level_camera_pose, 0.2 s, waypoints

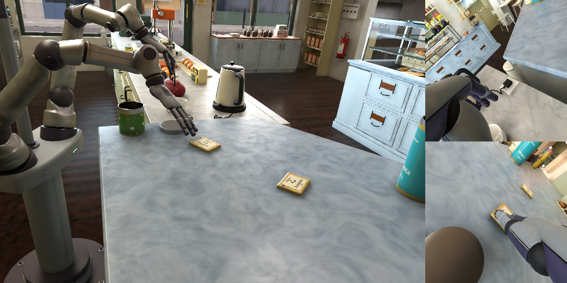R -135 442 1025, -14 99 -7, 85 8 -52, 33, tips 61 114 82, 33 159 106, 5 170 111, -22 160 106. L -223 324 1380, 0 100 1, -100 0 -3, 106, tips 17 12 136, 28 -115 137, 6 -116 138, -18 -116 134. Camera 1473, 3 43 90, 100 -6 0
R466611506486599493585508448033t500500500i500500500m500500500r500500500 L444581595500600501400500497106t500500500i500500500m500500500r500500500

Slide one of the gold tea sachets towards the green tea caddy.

R477615513491598484570495429033t500499500 L444581595500600501400500498106t500499501
